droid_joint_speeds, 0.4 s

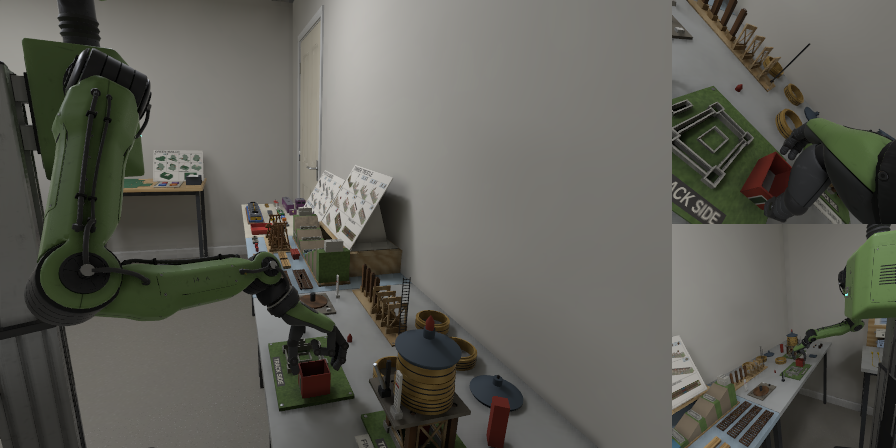R joints -25 38 111 -60 39, 345 -398 63, -8 -23 -97, 94 -33 0, 65, tips 15 6 125, 23 86 125, 6 87 125, -10 41 65. Torso joints 830. Base. Camera -9 -927 524, 58 78 -26, 81 -59 3

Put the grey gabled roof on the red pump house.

[-0.04, 0.09, 0.14, -0.11, 0.07, 0.32, 0.000, 0.000, 0.000, 0.000, 0.000, 0.000, 0.000, 0.000, 0.000, 0.000, 0.000, 0.000, 0.000, 0.000, 0.000, 0.000]
